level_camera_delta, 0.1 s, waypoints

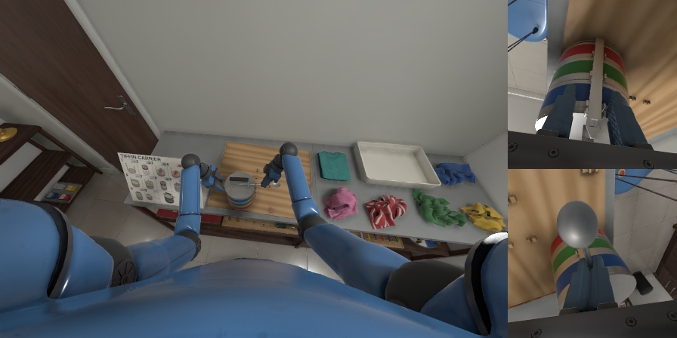R 51 755 403, -42 88 -22, -4 -26 -96, 5. L -163 777 407, 43 90 0, 1 0 100, 40. Base. Camera 940, 0 84 55, 100 0 0

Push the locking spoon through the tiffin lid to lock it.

R482499501501500501496 L500500499500500499499
